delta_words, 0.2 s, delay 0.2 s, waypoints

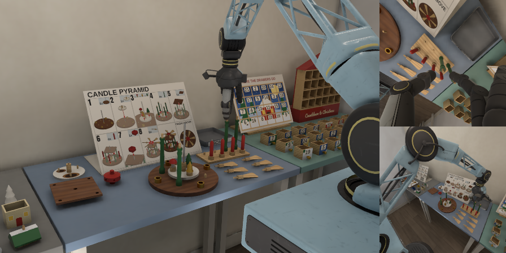R 158 357 1334, 2 100 6, 26 -7 96, 31, tips 0 -28 175, 30 123 159, 0 26 178, -30 123 159. Camera 534, 1 30 95, 100 -3 0

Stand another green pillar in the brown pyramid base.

R down 40 away 1 tipaway 0 open 1t500499500i500501499m500500500r500502498
